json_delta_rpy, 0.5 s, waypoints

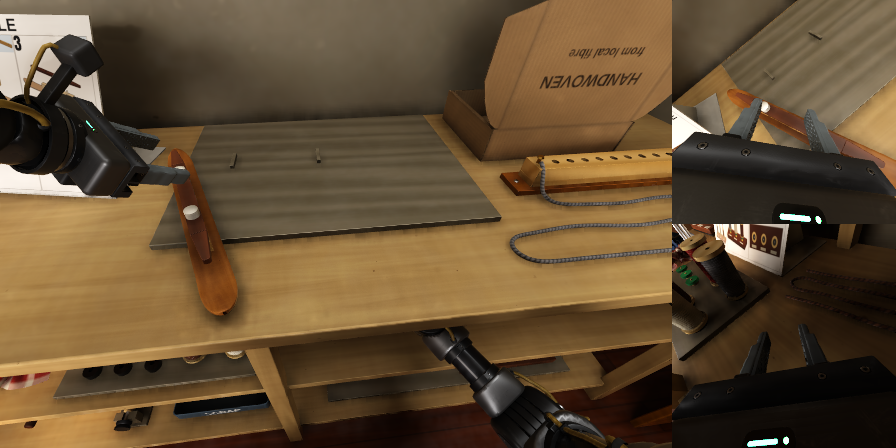R 552 -8 494, 52 70 -50, 80 -60 0, 40. L 512 192 935, 72 -33 -62, -65 -62 -43, 60. Base. Camera 132 -9 1150, 72 -8 -69, -10 -99 0

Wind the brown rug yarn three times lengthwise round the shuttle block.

{"right": {"position": {"x": 46.1, "y": 24.7, "z": 0.6}, "rotation": {"roll": -0.2, "pitch": 0.0, "yaw": -0.1}}, "left": {"position": {"x": -0.1, "y": 0.0, "z": 0.0}}}
